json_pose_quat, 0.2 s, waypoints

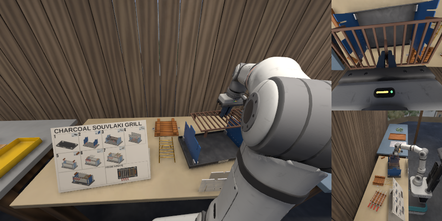R 463 -206 265, 15 1 -99, -8 100 0, 8. Base. Camera 13 142 597, 84 -8 -54, -9 -100 0
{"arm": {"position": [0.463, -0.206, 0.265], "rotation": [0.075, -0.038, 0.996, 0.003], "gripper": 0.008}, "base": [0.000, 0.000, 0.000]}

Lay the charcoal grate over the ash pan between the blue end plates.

{"arm": {"position": [0.459, -0.201, 0.251], "rotation": [0.073, -0.045, 0.996, 0.007], "gripper": 0.000}}
